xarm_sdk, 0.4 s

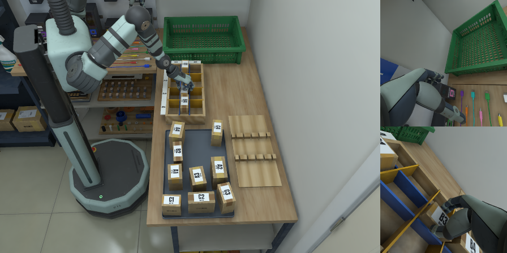R 503 -105 91, -1 0 -100, 94 -34 -1, 33, tips 14 16 104, 20 62 105, 5 62 105, -9 36 47. L 398 391 282, 1 0 -100, -88 -47 -1, 81, tips 13 10 103, 18 -89 104, 3 -89 105, -11 -90 102. Base. Camera 165 -1146 1098, 21 61 -77, 94 -33 0
right.set_servo_cartesian([502.9, -104.9, 90.7, -179.2, 0.1, 69.9])
right.set_gripper_position(350)
right.move_thumb(13.7, 16.0, 104.3)
right.move_index(20.2, 61.7, 105.1)
right.move_middle(4.9, 61.8, 104.8)
right.move_ring(-9.1, 36.5, 46.9)
left.set_servo_cartesian([397.8, 391.0, 281.8, -179.6, -0.4, -61.9])
left.set_gripper_position(850)
left.move_thumb(12.6, 10.3, 103.3)
left.move_index(17.7, -89.0, 104.3)
left.move_middle(3.4, -89.5, 105.3)
left.move_ring(-10.6, -90.1, 102.1)
base.move(0.0, 0.0, 0.0)

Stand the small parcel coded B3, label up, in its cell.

right.set_servo_cartesian([503.2, -105.2, 92.5, -179.2, 0.1, 69.9])
right.set_gripper_position(192)
right.move_thumb(14.8, 27.1, 102.3)
right.move_index(18.9, 55.5, 104.1)
right.move_middle(5.4, 56.7, 103.1)
right.move_ring(-9.1, 36.5, 47.0)
left.set_servo_cartesian([398.3, 390.8, 281.6, -179.6, -0.4, -61.9])
base.move(0.0, -0.1, 0.0)
